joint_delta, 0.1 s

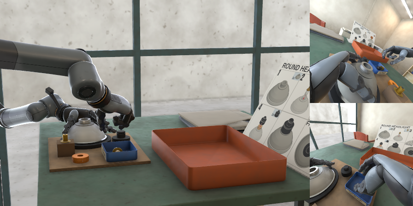R joints 67 85 -72 91 138 -41 -11, 621 -280 108, -13 53 -84, 94 34 8, 37, tips 17 18 124, 26 72 125, 6 72 124, -13 40 63. L joints 12 19 -44 110 8 -31 86, 537 -103 51, 11 -91 -40, -99 -8 -9, 96, tips 21 16 121, 31 -120 117, 6 -109 123, -22 -144 97. Torso joints 558. Base. Camera 590 -1480 388, 13 98 -18, 99 -13 -1

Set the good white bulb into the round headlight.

R527569489646401507500502t500501500i500502500m500502500r500501503 L501500499494504497501500t496490503i500500500m500513502r500500500
